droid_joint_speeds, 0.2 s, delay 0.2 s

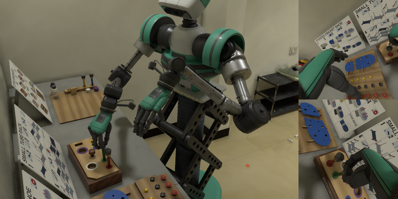R joints 44 16 -52 94 21 -77 31, 524 14 139, 1 -5 -100, 93 37 -1, 14, tips 15 31 124, 23 57 124, 6 62 125, -10 43 56, -22 42 51. L joints 37 49 -18 128 45 -100 39, 456 229 314, 0 0 -100, -100 0 0, 96, tips 15 12 123, 21 -106 124, 4 -106 125, -13 -107 122, -28 -104 102. Torso joints 308. Base. Camera 995 864 844, -57 -68 -46, -76 65 -1

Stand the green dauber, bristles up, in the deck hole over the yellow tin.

[0.00, 0.00, 0.00, 0.00, 0.00, 0.01, 0.00, 0.83, 0.000, -0.013, 0.003, 0.000, 0.012, 0.002, 0.000, 0.008, 0.003, 0.000, 0.000, 0.000, 0.000, 0.000, 0.000, 0.00, 0.00, 0.00, -0.01, 0.00, 0.00, 0.00, 0.00, 0.000, 0.000, 0.000, 0.000, 0.000, 0.000, 0.000, 0.000, 0.000, 0.000, 0.000, 0.000, 0.000, 0.000, 0.000, 0.000, 0.000, 0.000, 0.00]
